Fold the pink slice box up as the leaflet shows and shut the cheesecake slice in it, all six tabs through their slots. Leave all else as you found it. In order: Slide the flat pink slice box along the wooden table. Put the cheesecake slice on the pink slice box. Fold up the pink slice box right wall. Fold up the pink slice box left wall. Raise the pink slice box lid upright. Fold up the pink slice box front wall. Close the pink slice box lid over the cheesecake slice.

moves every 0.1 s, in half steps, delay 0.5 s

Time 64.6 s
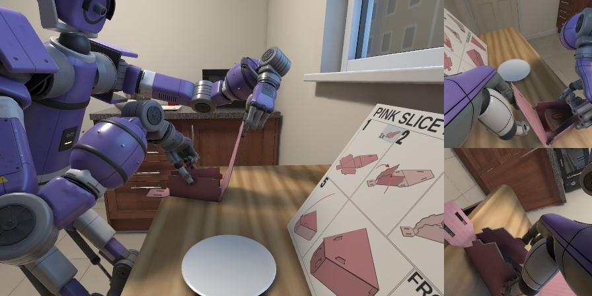C515 R481562413550586498504500600041t515508624i515585625m506543575r491531573e425553334 L515532418459591507504495600012t515472625i515434626m506456574r491469573e486515481

hold
hold
hold
hold
R499500499
R500500497
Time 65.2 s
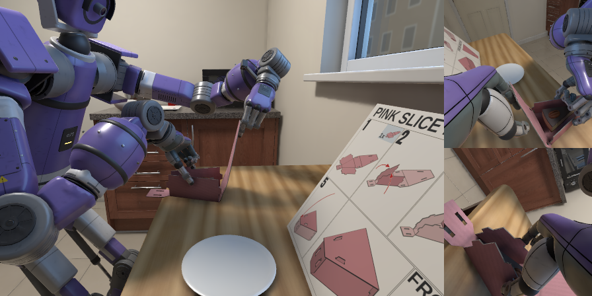C515 R481562413550586498504500600041t515508624i515585625m506543575r491531573e425553334 L515533418460591507509497599012t515472625i515434626m506456574r491469573e486515480

hold
hold
hold
R500500503
hold
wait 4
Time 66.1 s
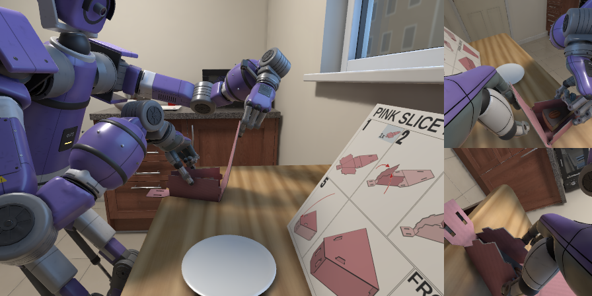C515 R481562413550586498504500600041t515508624i515585625m506543575r491531573e425553334 L515533418460591507509497599012t515472625i515434626m506456574r491469573e486515480

hold
hold
hold
hold
R501500499
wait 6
R500500497
hold
hold
hold
R500500503
hold
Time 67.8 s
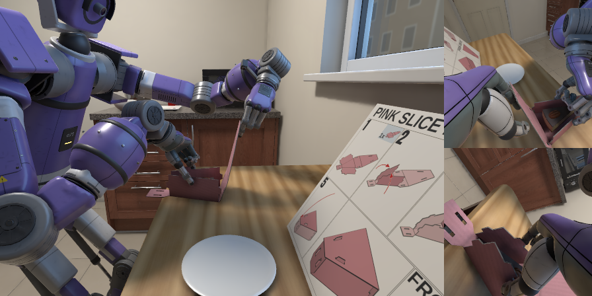C515 R481562412550586498504500600041t515508624i515585625m506543575r491531573e425553334 L515533418460591507509497599012t515472625i515434626m506456574r491469573e486515480

R500500503
hold
hold
hold
R500504500
R500506500
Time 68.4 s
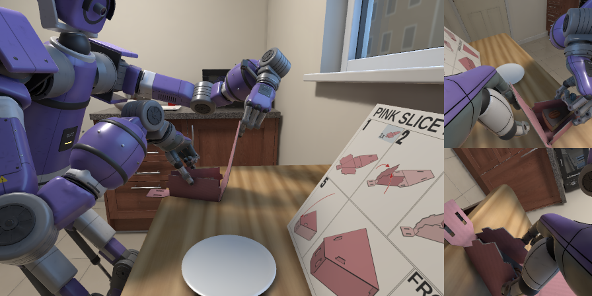C515 R481562413550586498504500600041t515508624i515585625m506543575r491531573e425553334 L515533418460591507509497599012t515472625i515434626m506456574r491469573e486515480

hold
hold
hold
R499504499
hold
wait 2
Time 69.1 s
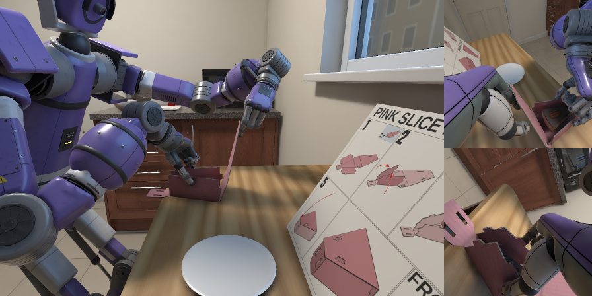C515 R481563413550586498504500600041t515508624i515585625m506543575r491531573e424553334 L515533418460591507509497599012t515472625i515434626m506456574r491469573e486515480

L497522500489504506500
L496544501479510510500
R500502500 L489562503475510511500
L483564503476510510500
L477560503480506506500
L477550503486502503500
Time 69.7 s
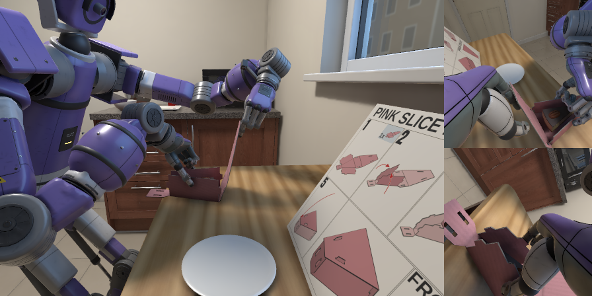C515 R481563413550586498504500600041t515508624i515585625m506543575r491531573e424553334 L514534417459591505511500599012t515472625i515434626m506456574r491469573e486517480

L479536502490500501500
L482520502
L482512502500500500500
L483510500
L486512500
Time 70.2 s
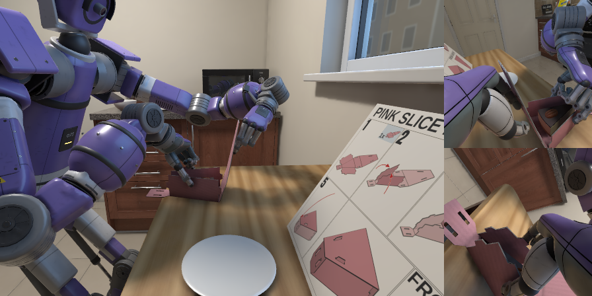C515 R481563413550586498504500600041t515508624i515585625m506543575r491531573e424554334 L510548418453588491517518597012t515472625i515434626m506456574r491469573e480529483

L489514500
L489514500
L489512500e496504510
L492508500
hold
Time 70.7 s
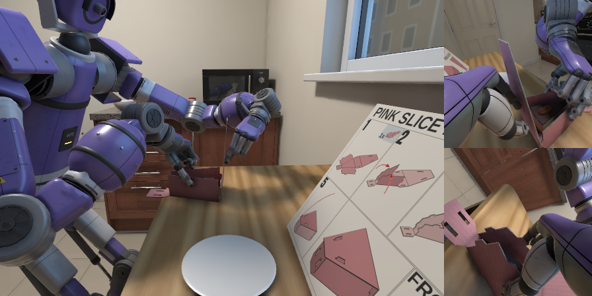C515 R481563413550586498504500600041t515508624i515585625m506543575r491531573e424554334 L505553418452587489516521596012t515472625i515434626m506456574r491469573e477534486

hold
hold
R497502500500498506500t500501500i500499500 L508506497501498499500
R492502500501498510500t499500500i499500500 L514512494503496497500
R486502500504498513500t500499500i500501500 L511518489503492494500
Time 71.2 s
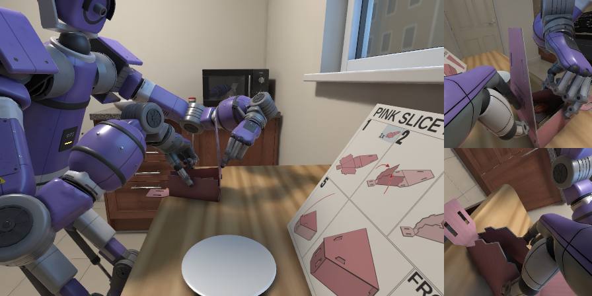C515 R481563413550586498504500600041t515508624i515585625m506543575r491531573e424554334 L503555418452587489516521596012t515472625i515434625m506456574r491469573e476535488

R482500499507498516500t500498500i500502500 L503518483504488490500
R480500497511498517500t500497500i500503500r500503498 L498520482506486489500
R482500499514500514500t500498500r500504497 L497518483506486489500
R483500500514500514500r499506495 L496518484504488490500
R482500499514498514500r500503498 L494514486503490491500
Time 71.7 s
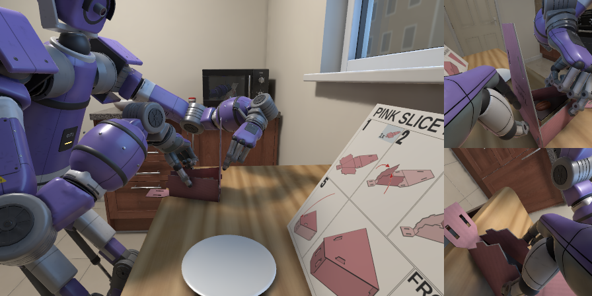C515 R479564413545589500503499600042t515508624i515585625m506543575r491531573e424553334 L505558416454588489514519597012t515472625i515434625m506456574r491469573e476535487

R479500499517498514500r500503498 L489508492500494494500
R475500497520498514500r500503498 L484502496500496497500
R472500497520498514500
R470500499520496514500
R469500500524500513500 L500500500
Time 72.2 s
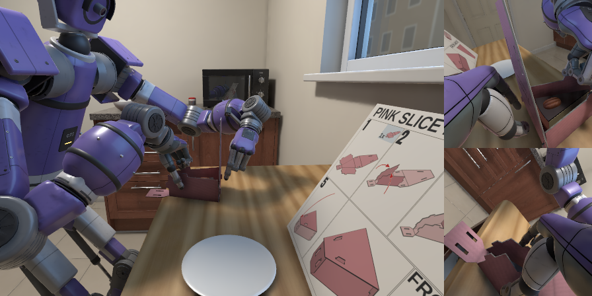C515 R473564413533594511503488599045t515505624i515588625m506543575r490537568e420553331 L505563412464593488504514599012t515472625i515434626m506456574r491469573e473538489

R466500503528504511500
R462500505530504510500
R460500506530504510500e431508496
R462502507530508510500
R463506509530512507500
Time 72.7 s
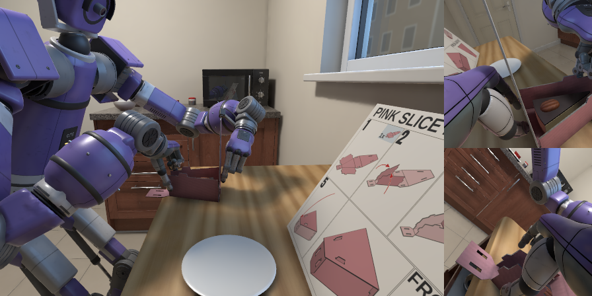C515 R465563413520593532505467594045t515505624i515588625m506543575r490540566e411554327 L503563411465593488503514599012t515472625i515434626m506456574r491469573e472539491

R465508507528516503500
R466510509525518500500
R468512510525520500500
R472514512523520500500
R486528517514514500500
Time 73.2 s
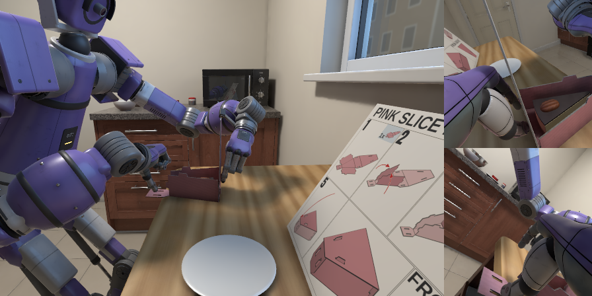C515 R454564416517582554515444581045t515505624i515588625m506543575r490540566e392555325 L503563411465593488503514599012t515472625i515434626m506456574r491469573e472539491

R502538521507508499500
R516526515503502500500
R520508503
R516494498
R508486500
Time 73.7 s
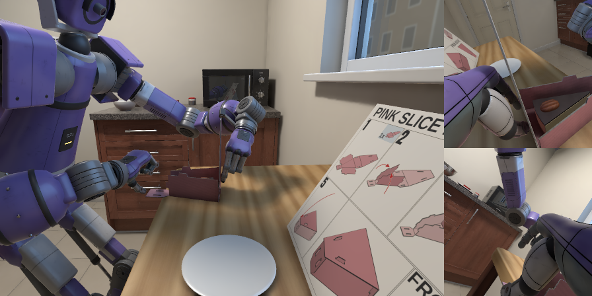C515 R448567419525572565526430567045t515505624i515588625m506543575r490540566e372554329 L503563411465593488503514599012t515472625i515434626m506456574r491469573e472539491

R506480500
R507476499
R511472500
R514470500
R518470498t498501500
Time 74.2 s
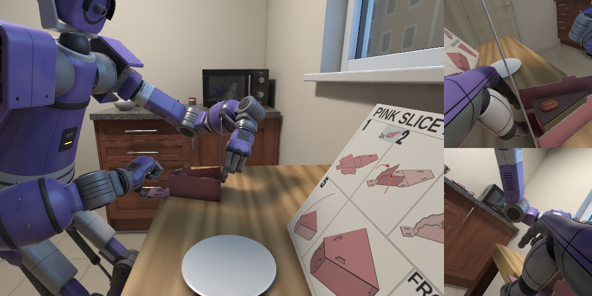C515 R452569421526571566526430566046t516505624i515588625m506543575r490540566e375557332 L503563411466593488503514599012t514472624i515434626m506456574r491469573e472539491

R521474498
R523474500
R523476500t498501500
R525480500
R527488498t499500500
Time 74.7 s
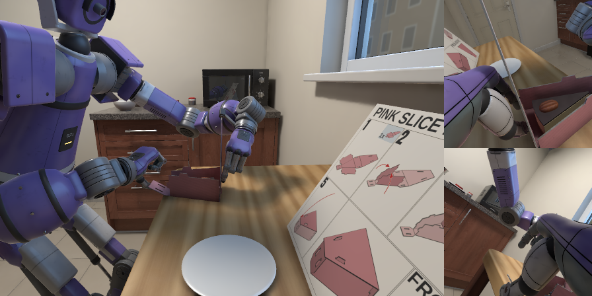C515 R455562421526571565526430566046t516505624i515588625m506543575r490540566e379557331 L503563411465593488503514599012t514472624i515434626m506456574r491469573e472539491

R530492498t501500500 L506500500
R534494500 L511500500
R540496500 L514500500
R541496498 L517500500
R535498498t499500500 L516500498
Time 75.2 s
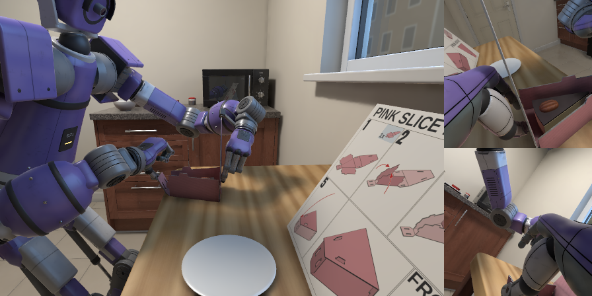C515 R461556420526571565526430566045t514506624i515588625m506543575r490540566e387559331 L503563411465593488503514599012t514472624i515434626m506456574r491469573e472539491

R528498500t498500500 L510500499
R517500500 L503500500
R507500499t495501500
Rt494501500
Rt493501500
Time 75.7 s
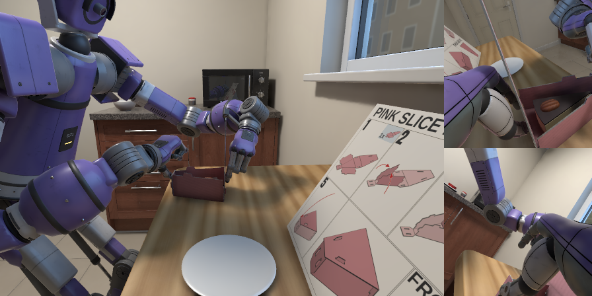C515 R471555420526571566526430566046t519505624i515588625m506543575r490540566e396561333 L507563411465593488503514599012t514472624i515434626m506456574r491469573e474538489

L499500499
R493502501t492502500 L504500499t501500500
R484502502500500497500t491502499 L511498500t500501500i500499500
R482506502497504486500 L516486498t500502500i500498500
R484510502494508475500 L517470497499500499500t500504500i500497500r500499499
R486510503493510468500t503499500 L510454496494498497500t501503500r500497499
R486510503491510466500t504499501 L503448494491496497500r500495497
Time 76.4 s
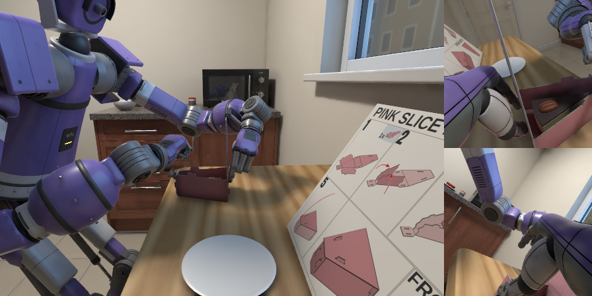C515 R473555420526571566527430566046t518504625i515588625m506543575r490540566e397561334 L508563411466593488502514599012t513472624i515434626m506456574r491469573e474537488

R486512503493510468500t504499501 L500444494490494496500r499494495
R486512503493510468500 L501442493490494496500t501500500r499496497
R487512504493510468500 L500442492490494496500r499497498
R489512503493510468500e460498509 L499444493490496496500r500498498
R489512503491510469500e465496504 L497446497490494496500r500498498e504486513
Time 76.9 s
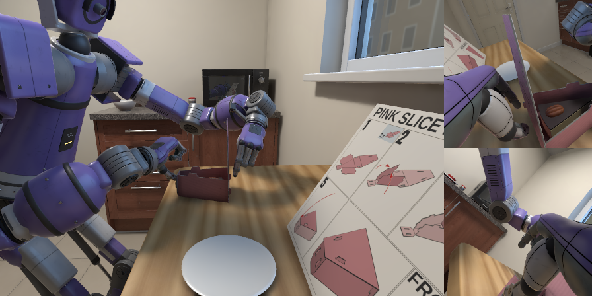C515 R469557420545566560516428568045t513506624i515588625m506543575r490540566e387561334 L511554410467593484502517598017t514476624i515431626m506456574r491466571e476534487

R490512504493510468500e470492499 L496442499490492493500
R492512503493510468500e476492499 L492444500491490492500
R493514501493510470500 L492446500491490492500
R499510501494508475500 L492448500491490492500
R503506500497506483500 L489454500493492493500
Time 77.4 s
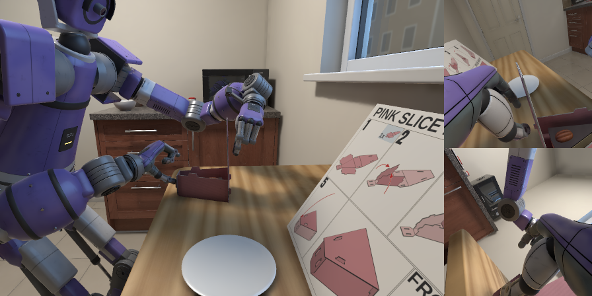C515 R467560421566555552503430571045t515505625i515588625m506543575r490540566e377560336 L511541408471593475498525597017t515476624i515431626m506456574r490461567e478532489

R503502500497502492500 L475476503496496496500
L459496502
L448514502
L443522503
L441528503
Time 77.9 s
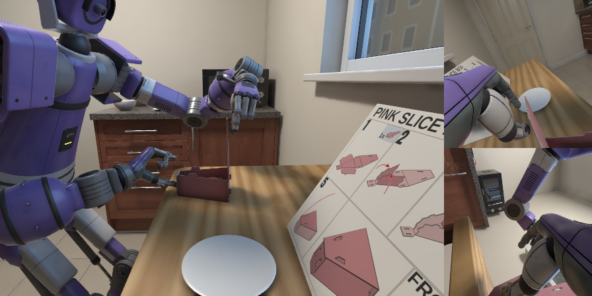C515 R466562421582538543491435575045t515505625i515588625m506543575r490540566e370560339 L509526408481592466492533594017t515476624i515431626m506456574r490460566e478529493

L443534503
L449542503
L456546502
L462550502
L467552502
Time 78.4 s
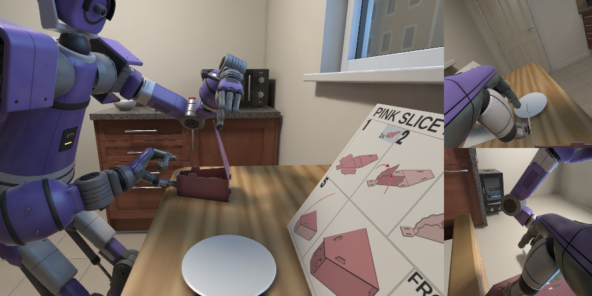C515 R466562421583537542490436576045t515505625i515588625m506543575r490540566e370560340 L497527408483592465491534594017t515476624i515431626m506456574r490460566e472534499

L473552502
L480550500t501501500
L489546500
L494542500
L497534500
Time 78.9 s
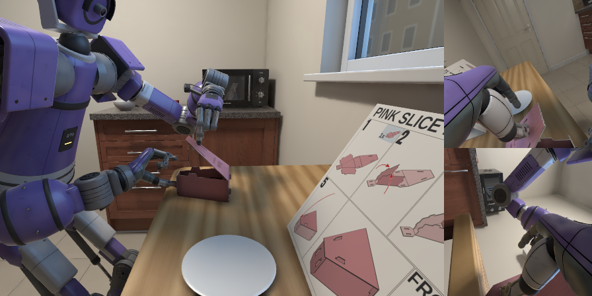C515 R466562421583537542490436576045t515505625i515588625m506543575r490540566e370560340 L484540409483592465491534594017t515475624i515431626m506456574r490460566e463541505

L497524500
L499512501t499500500
hold
hold
hold
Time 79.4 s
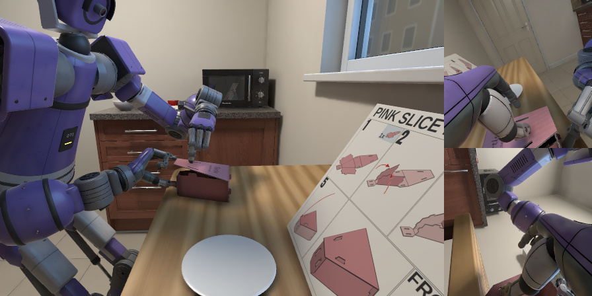C515 R466562421583537542490436576045t515505625i515588625m506543575r490540566e370560340 L481551409482592465491534594017t516476624i515431626m506456574r490460566e457546507

L501502499
L504506499
L504508499t499501501
L503508500
L503508500
L501508499
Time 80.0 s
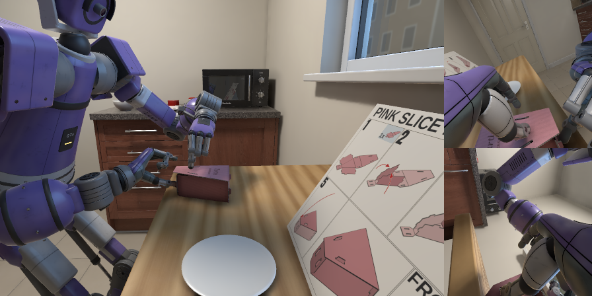C515 R466562421583537542490436576045t515505625i515588625m506543575r490540566e370560340 L481553409483592465491534594017t515475624i515431626m506456574r490460566e456546507

L500506500t498501500
L500500500
hold
Lt498502500
hold
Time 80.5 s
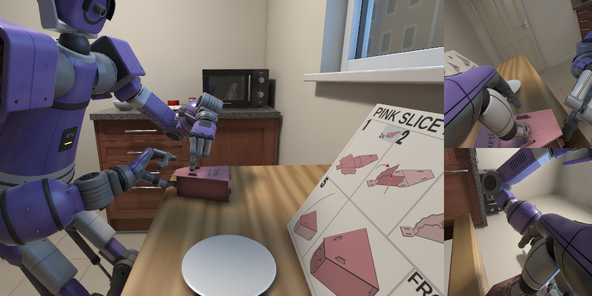C515 R466562421583537542490436576045t515505625i515588625m506543575r490540566e370560340 L482555409483592465491534594016t515475625i515431626m506456574r490460566e456547507

Lt499502499
hold
R497500500 L500494503t500504500i500497500
R487500502 L501474507t500511500i500492500
R476496493 L504452518t501513500i500487500
R469482469 L510440541t501515500i500484500
R471470446 L513438561t501516500i500483500
R481468431 L513440575t500517500i500482500
R492472428 L510450578t500517499i500484499
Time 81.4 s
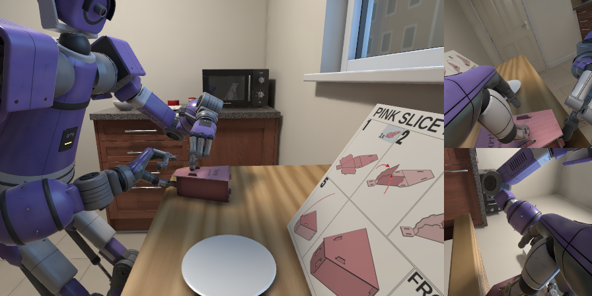C515 R465562421583537542490436576045t515505625i515588625m506543575r490540566e369560340 L482553410482592465491534594023t514480624i515428626m506456574r490460566e456546508

R497476435 L506462571t500512499i500489498
R498480445e481474482 L503472562
R501484459 L503480545
R501488470 L503486534
R500494486 L502494516
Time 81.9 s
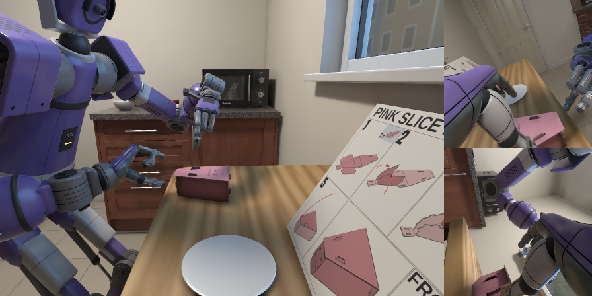C515 R459555406582537542490436576045t515505625i515588625m506543575r490540566e359551333 L485536427483592465491534594066t515509624i515398625m506456574r490460566e456536518

hold
hold
hold
L500500500
hold
